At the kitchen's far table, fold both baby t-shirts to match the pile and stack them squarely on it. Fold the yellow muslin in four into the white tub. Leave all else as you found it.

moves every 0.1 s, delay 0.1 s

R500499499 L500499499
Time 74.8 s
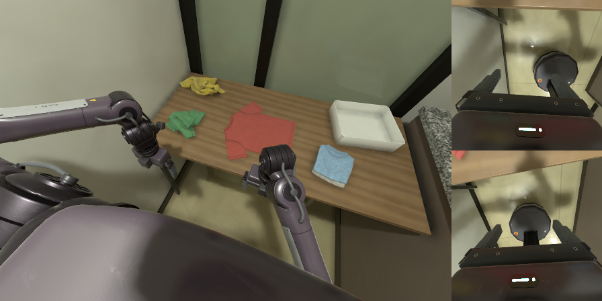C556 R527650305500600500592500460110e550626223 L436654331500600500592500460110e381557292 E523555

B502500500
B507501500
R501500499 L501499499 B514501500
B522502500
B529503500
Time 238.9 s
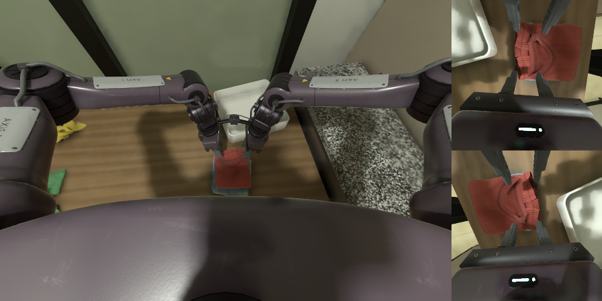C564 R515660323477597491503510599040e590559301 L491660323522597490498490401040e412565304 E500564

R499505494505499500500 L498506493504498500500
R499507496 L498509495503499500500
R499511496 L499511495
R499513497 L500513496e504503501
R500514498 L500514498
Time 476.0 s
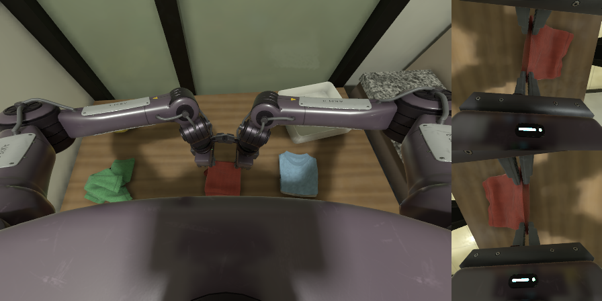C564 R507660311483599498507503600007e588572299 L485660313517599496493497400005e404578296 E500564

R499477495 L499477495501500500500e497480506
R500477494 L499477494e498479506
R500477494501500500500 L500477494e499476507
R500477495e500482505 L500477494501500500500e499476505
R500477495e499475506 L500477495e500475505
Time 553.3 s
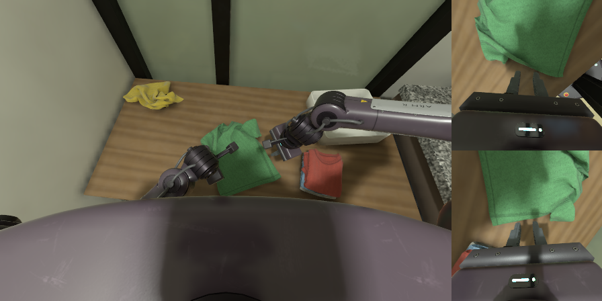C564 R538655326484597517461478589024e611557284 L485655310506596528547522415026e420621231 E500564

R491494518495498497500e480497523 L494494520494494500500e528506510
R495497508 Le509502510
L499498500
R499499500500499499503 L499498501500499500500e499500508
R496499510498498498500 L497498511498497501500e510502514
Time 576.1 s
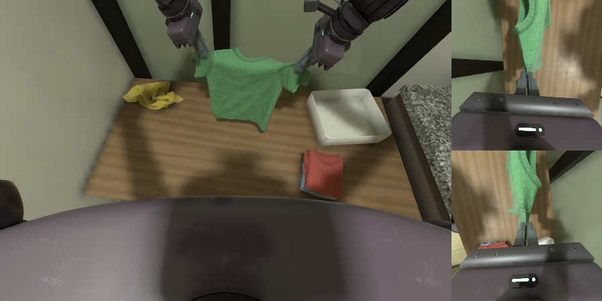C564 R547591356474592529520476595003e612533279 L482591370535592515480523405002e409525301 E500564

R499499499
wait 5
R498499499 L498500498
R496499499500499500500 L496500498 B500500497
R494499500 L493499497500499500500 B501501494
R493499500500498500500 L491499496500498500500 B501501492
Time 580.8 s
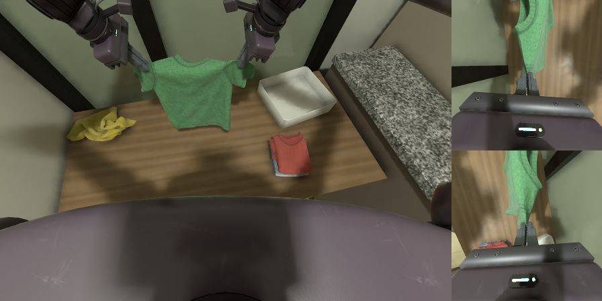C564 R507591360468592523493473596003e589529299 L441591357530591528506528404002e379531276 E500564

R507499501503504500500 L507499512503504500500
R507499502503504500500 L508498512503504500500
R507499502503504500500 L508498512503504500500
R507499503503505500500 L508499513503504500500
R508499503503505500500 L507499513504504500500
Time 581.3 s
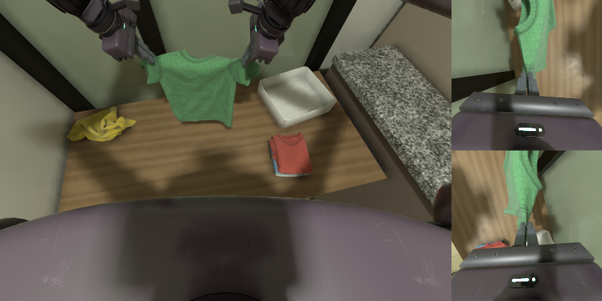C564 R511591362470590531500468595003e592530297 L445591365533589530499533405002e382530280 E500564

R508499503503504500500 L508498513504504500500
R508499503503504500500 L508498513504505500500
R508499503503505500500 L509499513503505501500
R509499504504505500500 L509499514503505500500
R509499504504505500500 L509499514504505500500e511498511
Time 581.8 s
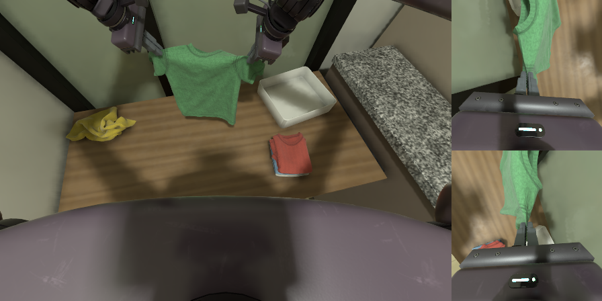C564 R515591365473588539509462592003e595531296 L450591374536588533489539408002e387530286 E500564

R509499504503505500500 L509498514504504500500e511497510
R510498504503505500500 L510498514504504500500e513498512
R510498504504505500500 L510498515503505500500
R511499505503505499500 L511500516503505500500
R512501506502506499500 L512501517503504499500
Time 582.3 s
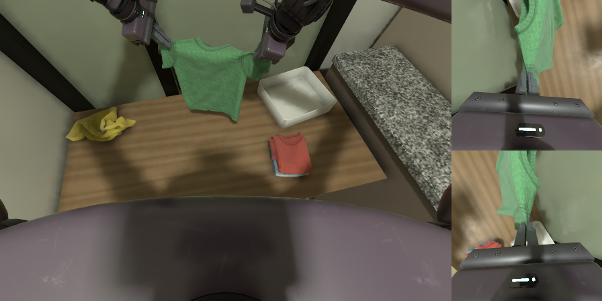C564 R519591367477585547517456588003e597531294 L454591382539585535482544412002e392529290 E500564

R513502508503507499500 L513501519502504499500
R514504509503506499500 L514501520502504500500
R515505509503506499500 L514503519502504500500
R515505509503506499500 L514503519502504499500
R514506508503507499500 L514502519503505499500
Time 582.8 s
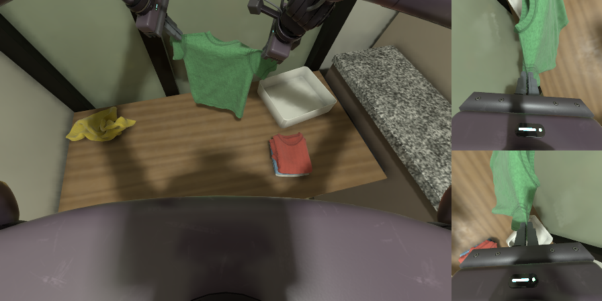C564 R526593372484583553526452584003e598532294 L462592393543584534475547415002e402530298 E500564

R512507507502507499500e498501502 L513504518503505500500
R509508505503506499500e497502503 L512505516503504500500
R506508503503506499500e496503504 L510506513502504500500
R502511498500505499500 L508505510502505499500
R498512493 L506505507502505499500
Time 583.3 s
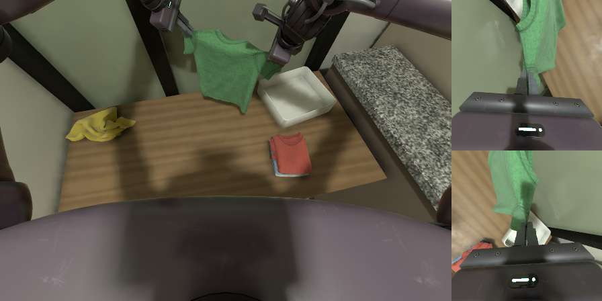C564 R532598376493581558535447577003e598534294 L469596403547582533468551420002e416533306 E500564

R495514488498501500500 L502508502502503500500
R493516485497501500500 L499510496501501501500
R492517483497501500500 L496513490499500502500
R493517483497501500500 L493517486499500502500
R493516483 L492519483499499502500
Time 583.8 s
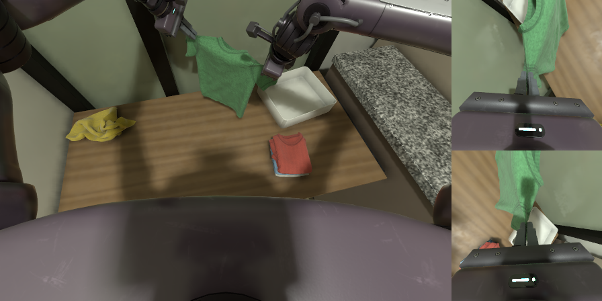C564 R529607370494583555537451579003e597537296 L470602403547582532464551422002e414536305 E500564

R493514484498500500500 L492519481498499503500
R493513483498500501500 L492517482
R494514483498500501500 L493515483498500501500
R494513483498500501500e496502503 L493514483498500501500
R493513483498500501500e496502503 L493514482498500501500e494501497
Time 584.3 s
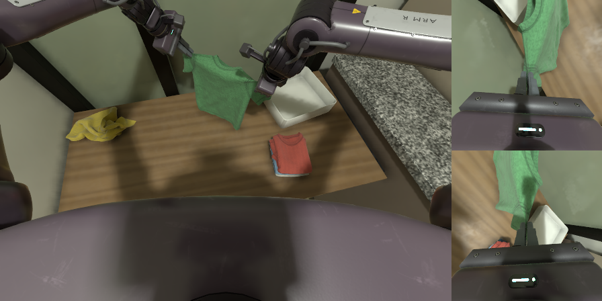C564 R525615362493585551538454581003e596540297 L465612394544585530463547420002e406539302 E500564

R493512483498500501500 L492514482498500501500e492502496
R493512483498500501500 L492513482498500501500
R493513482498500501500 L492514481497500501500
R493513482498500501500 L492513481498500501500
R493513483 L492513481498500502500
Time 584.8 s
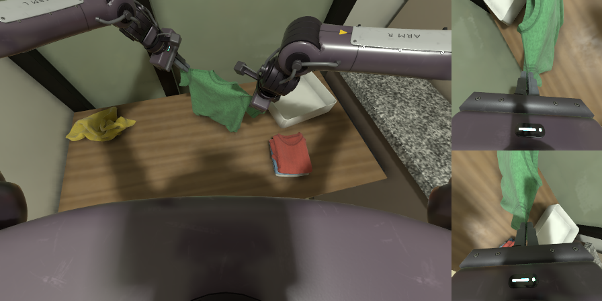C564 R521623353492587548538458582003e595543298 L461620385543587526462543418002e399540299 E500564

R493513483499500500500 L492513482
R493513483 L492514482499500501500
R494513483499500500500 L492514482499500500500
R494513483 L493513483499500500500
R493513483 L493513483
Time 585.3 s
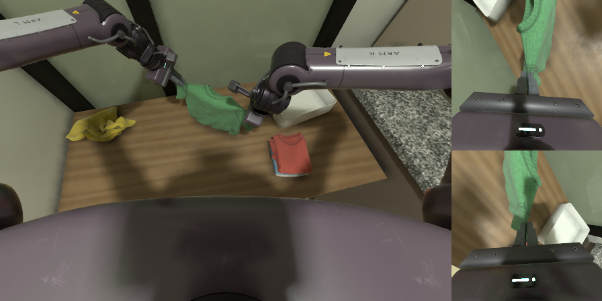C564 R517630344491588547538460583003e593547300 L457628375542588524462541417002e393543294 E500564

R493512484499500501500 L492514483499500501500
R494512484 L493514483
R494513483e493505505 L493513483
R494513483 L493512483
R494512484 L493512483e494501494
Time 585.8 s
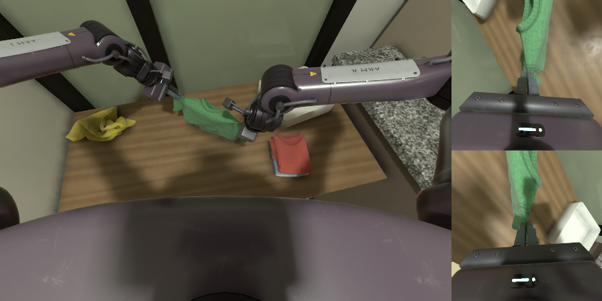C564 R513638336490588546539461584003e589551302 L453636367541588523462539416002e387546289 E500564

R494512484499500500500 L493513483e494502494
R494512484 L493513483499500501500
R495511485 L494512484
R497506490 L497506491
L499501496
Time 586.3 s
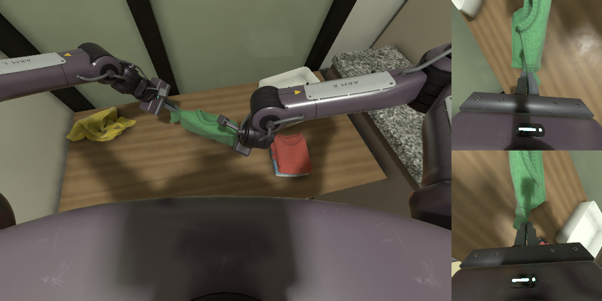C564 R510644329490589545538461584003e586555304 L449643359540589522461538416002e384548286 E500564

hold
hold
hold
hold
R502500499 L501499500
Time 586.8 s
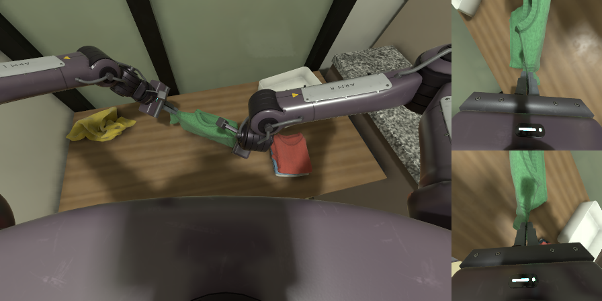C564 R509645328490589545538462584003e586555304 L449643358540589522461538416002e384548286 E500564

R503500499 L502499500
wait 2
L501499499
hold
R501500498 L500500498
R498504493499501500500 L498504492
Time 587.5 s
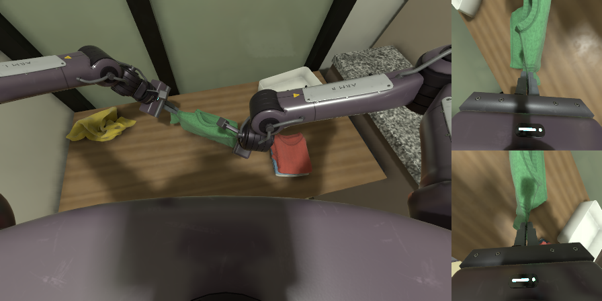C564 R510645328490589545538461584003e586555304 L449643359540589522461538416002e384548286 E500564

R495509487 L495509486
R494511484 L493512484
R494512484 L493512484
R494511485 L493512484
R495511486500500499500 L494512485
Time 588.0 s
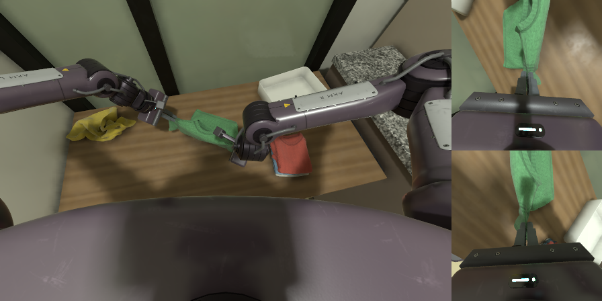C564 R507650322491589545539462584003e582559305 L447648352540589522461538416002e381550282 E500564

R496511486 L495511485500500501500
R495511485501501499500e487509504 L494511485501500501500
R495511485e484508504 L494511485
R495511486e487509502 L494511486501499500500
R495510486500500499500 L494511486501499501500
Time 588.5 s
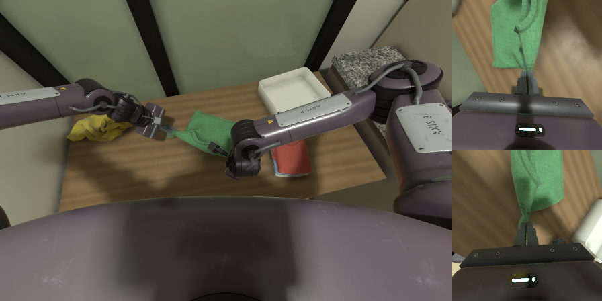C564 R504657315492589545539461583003e575565307 L443655345540589523461539416002e378552277 E500564

R496509487 L495510486501500501500
R496510486 L495510486
R496510487500501499500 L495509486501500500500
R495509487 L495509487
R495508487501500499500 L495509487501500501500
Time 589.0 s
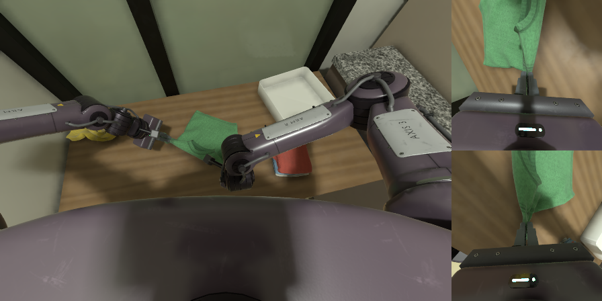C564 R501663308494589545539460583003e568572307 L440662337539589524462540417002e375555273 E500564

R496509487 L495509487501500501500
R496509487501500499500 L495509487501499500500e496506491
R497508488501501499500 L496508488502499500500
R497507488501501499500 L495508488
R496507489501500499500e485507498 L495508488502500500500
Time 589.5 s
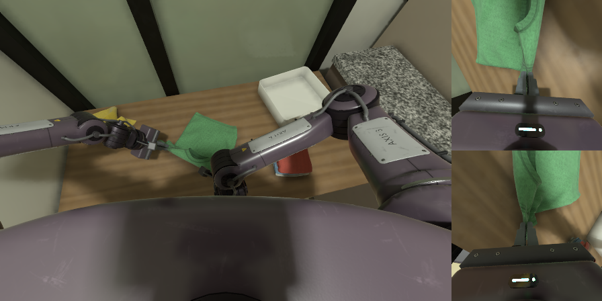C564 R498667302495588547538458582003e561578306 L437667331539588527462541417002e373557268 E500564

R496508489501500499500e484507497 L496508489
R497507489501501498500e484507498 L496507489502500501500
R497507489e483506497 L496507489502500501500
R497506489501501499500e485506497 L496506489502499500500
R497506490501500499500 L496506489502499500500
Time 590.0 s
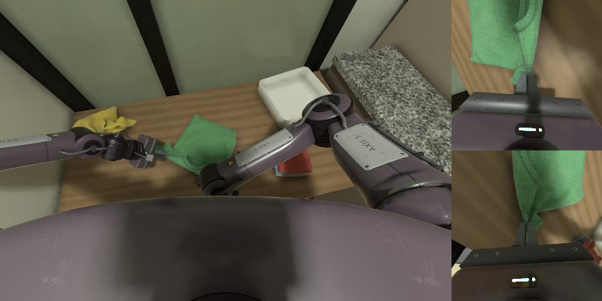C564 R495672296498587549538456581003e550584304 L434672325538587530462544419002e371558263 E500564

R496506490501500499500 L496506490e498505492
R497506490e484504496 L496506490502500500500e498506491
R497506490501501499500e479498499 L496506490
R498505492e478495499 L497505491
R499502494e487496499 L498502495501500501500
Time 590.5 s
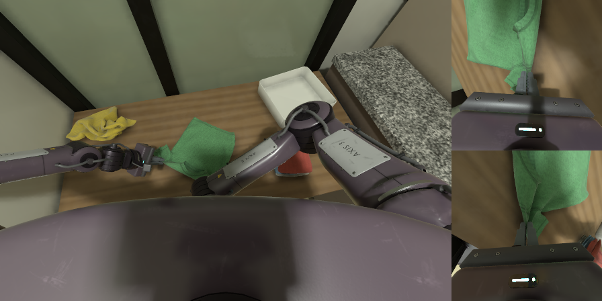C564 R493676291500587550537454580003e543585302 L432675320539586532463546419002e370559259 E500564

R501500497500500499500e496499500 L500500498
Re499499500
hold
hold
hold
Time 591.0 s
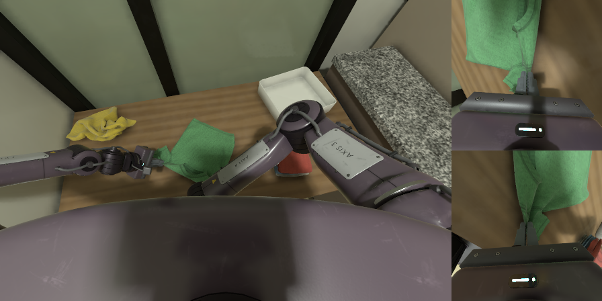C564 R493677290501586550537453580003e539585302 L431676319538587533463547420002e370560259 E500564

R501499499500500500517 L500499499500500500517
hold
hold
hold
hold
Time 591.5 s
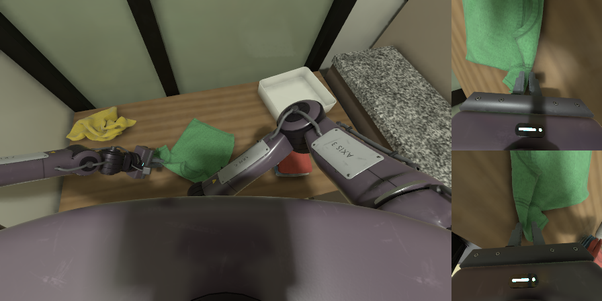C564 R493676290501586550537453580020e540585302 L431676319538587533463547420019e370560259 E500564

hold
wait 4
L502500499
hold
hold
hold
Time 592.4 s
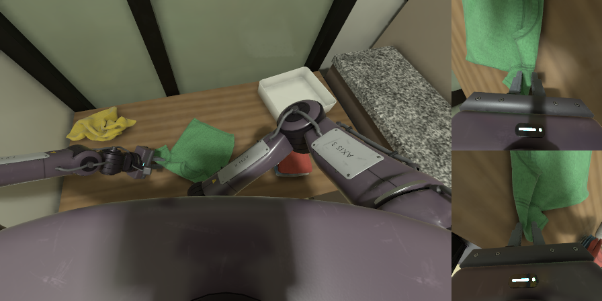C564 R493676290501586550537453580020e540585302 L431677319538587533463547420019e370560259 E500564

R501500499
R500501499
L500500499501500500500
R500501498
R500501497498499501500 L499501498499499501500
R500501496495498502500 L499501497497499502500
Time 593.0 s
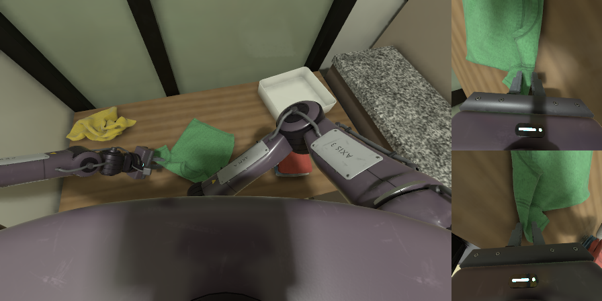C564 R493677290500587550537453581020e539585302 L431677319538586533463547420019e370560259 E500564

R500502495494498502500 L499501496497500502500
R499502494495497501500 L499502494497500503500
R497501493495497502500 L498502493497500503500
R497501493494498502500 L497501492497500502500
R498501493493497502500 L498501492497499503500
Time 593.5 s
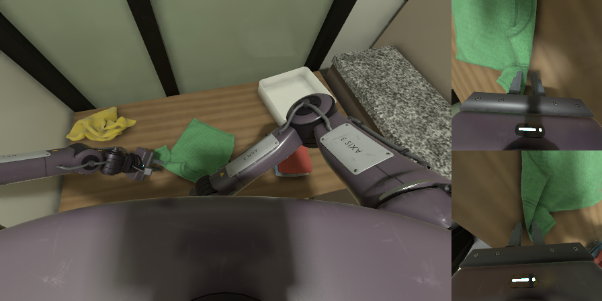C564 R491678287496591541534463586020e545582304 L430678316534590528461540417019e370560260 E500564

R499501493493497502500 L498501492496499503500
R500500495494497502500 L498499492496499503500
R499496496494496502500 L498496493496497503500
R499491496493495502500 L498491492495496504500
R499486496494495502500 L498486492494495504500
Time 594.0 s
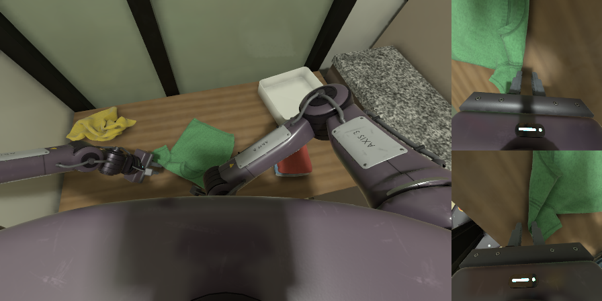C564 R490677285489596527528477593020e552577307 L428677312527594521463530412019e370559259 E500564

R500483497494495502500 L498483493495495504500
R500481497494495502480 L499481494495495504480
R501482498495496501500e509484505 L499481497495495503500
R503483500496497500500 L499483498495495503500
R506483503497497500500 L500484499495495502500
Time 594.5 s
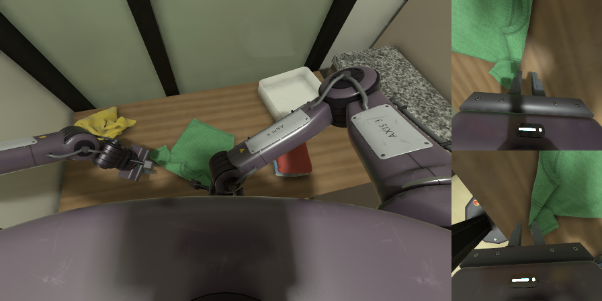C564 R490667284485598516521487597020e558568309 L427667310519597514470520406004e369556258 E500564

R509484505497498500500 L501483500496495502500
R511484508497498500500 L501483500496496502500
R513484510497498499500 L500483501496496502500
R515484511497498499500 L500484502497495502500
R516484512498498500500 L500484502497496502500
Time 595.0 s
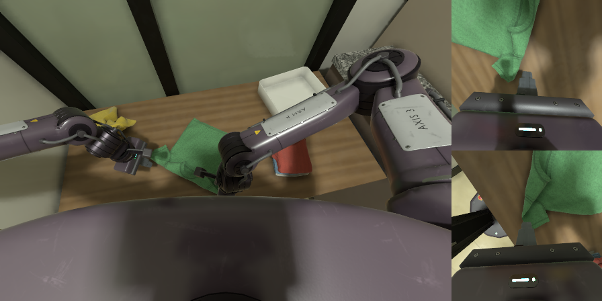C564 R496659289486599510517493598000e568560310 L426658310514599509479512403000e369554259 E500564

R517484513498498500500 L500484502496496502500
R518485514498498500500e524482495 L500485503496496502500
R518486514498498500500 L500485504497497502500
R518486515498498500500 L500485504497497502500
R518487514498498500500 L500486503497497501500
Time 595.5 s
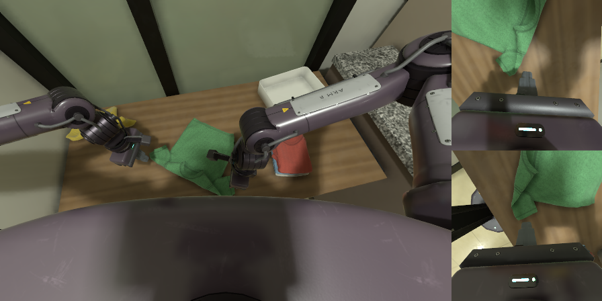C564 R504651296485599505513496599000e579553307 L426651312511599504484505401000e370552262 E500564

R518488514498498500500 L500487504498497501500
R517488513498499499500 L500488504498497501500
R515489512498499499500 L500489503498497501500
R509494507499499500500 L500493502
R504498501
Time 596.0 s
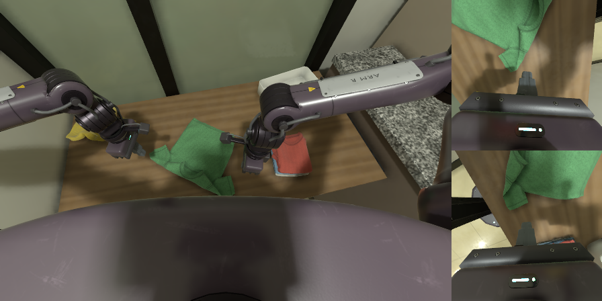C564 R513645304486599501510500599000e591547302 L425645315509600500490501400000e371551264 E500564

hold
hold
hold
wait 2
R501501499
hold
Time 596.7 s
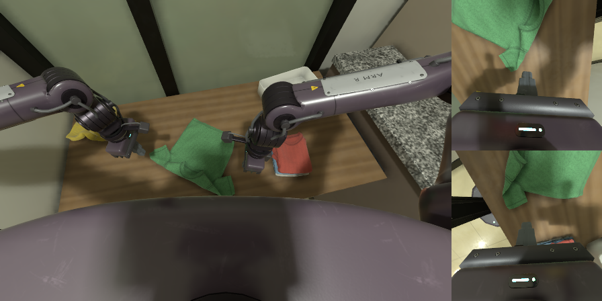C564 R513645304486599501510500599000e591547302 L425645315509600500490501401000e371551265 E500564

hold
hold
R489503503499502500500 L510503503498502501500
R478507506497504500500 L519508507497504501500e515500533
R472510508496504500500 L523511511496505501500e519501536
R471511509496505501500 L523511512496505501500e522503537
